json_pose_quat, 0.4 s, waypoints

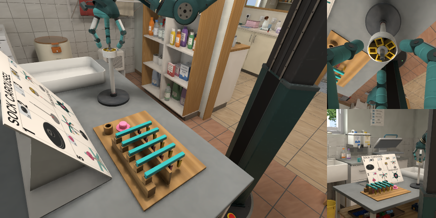R 620 -18 258, 0 2 -100, -64 -77 -2, 67, tips 0 -41 152, 36 21 152, -36 21 152. Base. Camera 378 701 449, -1 -83 -56, -99 -5 9
{"arm": {"position": [0.620, -0.018, 0.258], "rotation": [0.011, -0.940, 0.340, 0.002], "gripper": 0.067, "thumb": [0.000, -0.041, 0.152], "index": [0.036, 0.021, 0.152], "middle": [-0.036, 0.021, 0.152]}, "base": [0.000, 0.000, 0.000]}

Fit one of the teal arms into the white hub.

{"arm": {"position": [0.607, 0.023, 0.281], "rotation": [0.040, -0.945, 0.319, -0.067], "gripper": 0.040, "thumb": [0.000, -0.027, 0.152], "index": [0.024, 0.014, 0.152], "middle": [-0.024, 0.014, 0.152]}}
